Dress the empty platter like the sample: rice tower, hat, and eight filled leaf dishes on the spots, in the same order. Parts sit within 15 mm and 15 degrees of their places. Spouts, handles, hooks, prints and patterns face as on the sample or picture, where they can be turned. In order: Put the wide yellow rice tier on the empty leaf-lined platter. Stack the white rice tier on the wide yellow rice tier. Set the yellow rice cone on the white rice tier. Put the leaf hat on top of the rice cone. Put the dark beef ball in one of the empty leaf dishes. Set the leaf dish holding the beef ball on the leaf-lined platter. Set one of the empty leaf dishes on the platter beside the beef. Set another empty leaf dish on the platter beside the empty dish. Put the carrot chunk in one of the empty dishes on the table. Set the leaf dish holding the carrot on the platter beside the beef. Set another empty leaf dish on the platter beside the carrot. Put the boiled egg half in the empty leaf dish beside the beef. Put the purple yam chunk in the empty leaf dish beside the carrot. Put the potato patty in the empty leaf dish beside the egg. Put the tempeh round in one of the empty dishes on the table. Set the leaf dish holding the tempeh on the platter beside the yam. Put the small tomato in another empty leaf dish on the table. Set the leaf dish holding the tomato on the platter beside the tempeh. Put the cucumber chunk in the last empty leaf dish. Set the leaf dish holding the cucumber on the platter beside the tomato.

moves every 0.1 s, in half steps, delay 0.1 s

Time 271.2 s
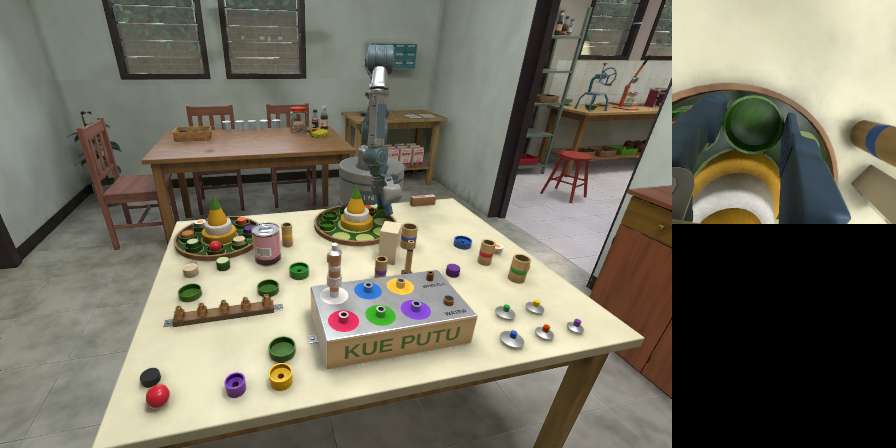C527 R561663590528596497523490403067e546513629

hold
hold
R500498502
R500500502
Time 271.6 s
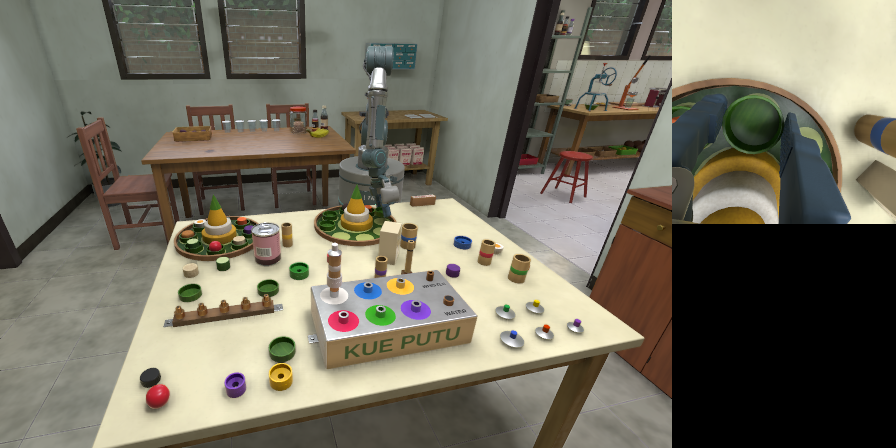C527 R560664589528596497522491403067e545514628

R502508500
R504520500
R502530500498500500500
R502532502
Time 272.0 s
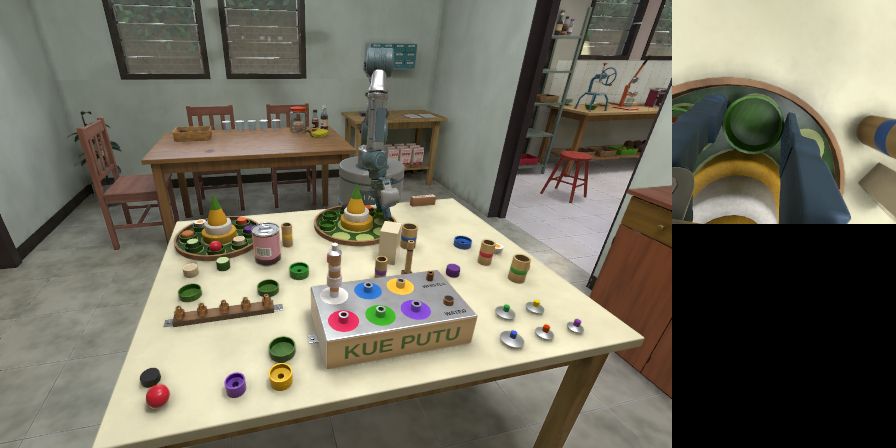C527 R560668589528596496522490403067e545517625

R502526504
R500520502500498500508
R500510502
hold
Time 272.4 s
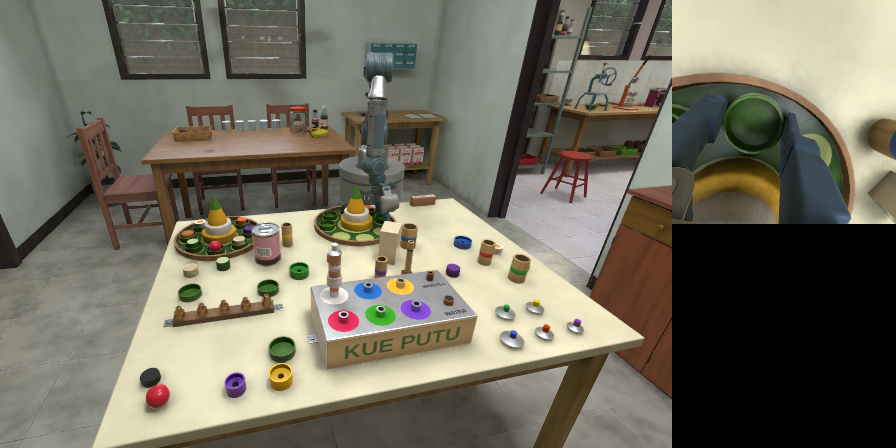C527 R560673589528596497523490403067e545520621

hold
hold
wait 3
R502500502
hold
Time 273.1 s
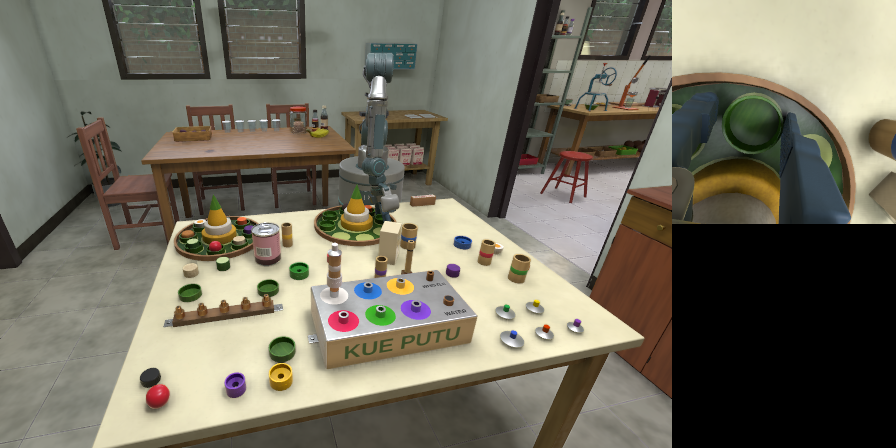C527 R560673589528596497523490403075e545520621

hold
hold
R502486502
R504474498
R515460491
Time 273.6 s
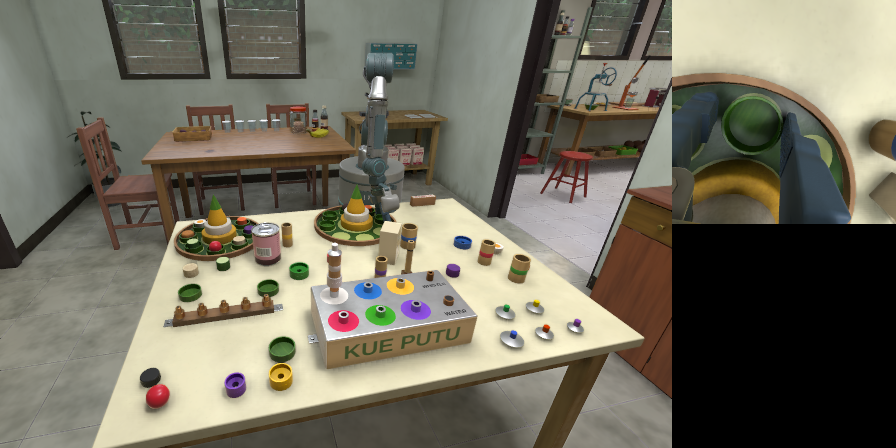C527 R560672589528596497523490403075e545520621

R531452482498498502500
R558456467498496504500
R581466455498494506500
R593478445498494508500
